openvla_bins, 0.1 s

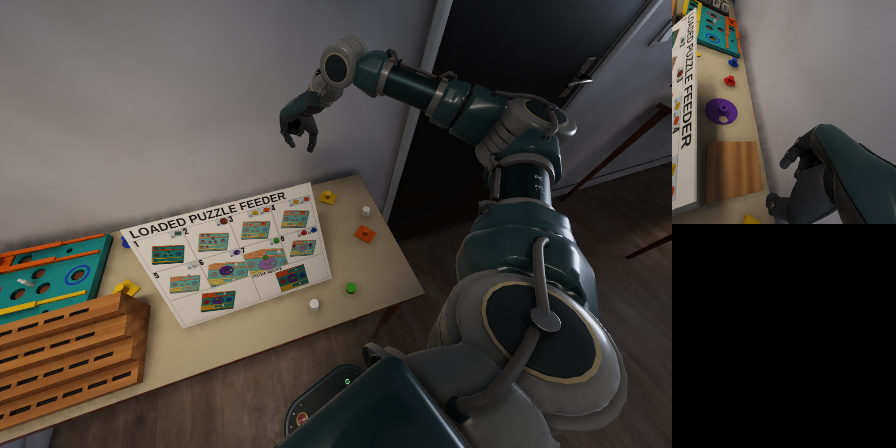R -88 -198 606, 0 57 82, -93 -30 20, 20, tips 15 23 124, 15 71 125, 6 43 74, -10 40 66, -21 39 59. Base. Head -34 54. Camera 691, 0 -58 -82

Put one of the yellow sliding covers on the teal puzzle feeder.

135 130 145 128 131 133 52 128 128 128 128 128 128 128 128 128 128 128 128 128 128 128 128 128 128 128 128
